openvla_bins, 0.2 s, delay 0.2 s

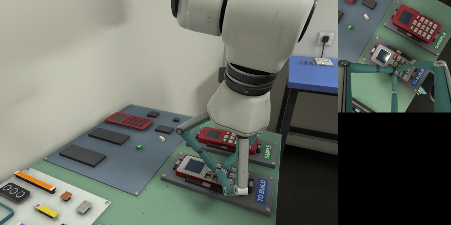R 88 121 416, -5 78 63, 90 31 -31, 12, tips 0 -11 166, 12 6 167, -11 6 167. Base. Camera 1105, -1 -90 -43

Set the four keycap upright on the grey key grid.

127 133 130 130 130 129 15 128 128 128 128 128 128 128 128 128 128 128 128
